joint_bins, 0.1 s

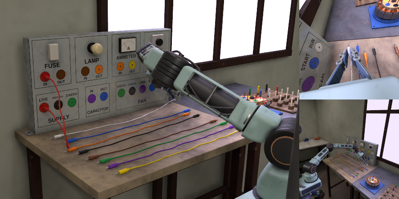R joints -24 65 -70 63 24 55 57, 701 -252 74, 16 -68 -71, -97 -23 -1, 11. Torso joints 220. Base. Camera -421 831 504, 74 -62 -28, -64 -77 2

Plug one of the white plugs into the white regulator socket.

120 113 129 149 126 111 110 0 128 128 128 128
